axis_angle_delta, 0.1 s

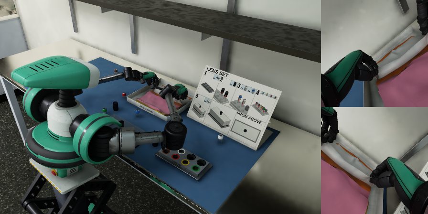R 702 -89 57, 41 11 -91, 89 15 42, 0, tips 16 39 125, 20 52 126, 4 50 126, -13 47 122, -28 49 109. L 709 108 55, 40 -8 -91, -90 15 -41, 0, tips 16 -45 122, 21 -59 125, 4 -59 125, -12 -53 122, -27 -55 109. Base. Camera -397 -927 906, 62 55 -55, 66 -75 0

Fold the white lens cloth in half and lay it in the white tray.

right position: -0.8 0.0 -1.2; rotation: -0.08 1.00 0.00 2.5; thumb: 0.1 2.2 -0.9; index: -0.1 -1.2 -0.5; middle: 0.0 -0.6 -0.4; ring: 0.0 0.0 0.0; little: 0.0 0.0 0.0
left position: -0.5 0.0 -1.1; rotation: 0.06 1.00 0.00 2.8; thumb: 0.1 -1.0 -0.4; index: 0.0 0.8 -0.3; middle: 0.0 0.5 -0.2; ring: 0.0 -0.1 0.0; little: 0.0 0.0 0.0
